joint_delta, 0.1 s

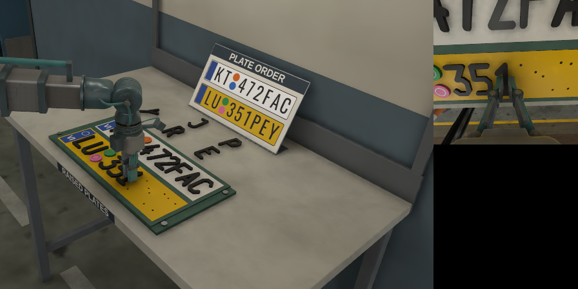R joints 34 87 59 58 0 -86 -34, 530 -321 22, 0 0 -100, 0 -100 0, 9. Torso joints 663. Camera -6 -1157 710, 61 60 -51, 73 -68 7

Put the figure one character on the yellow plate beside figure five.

R500496500500500504500491
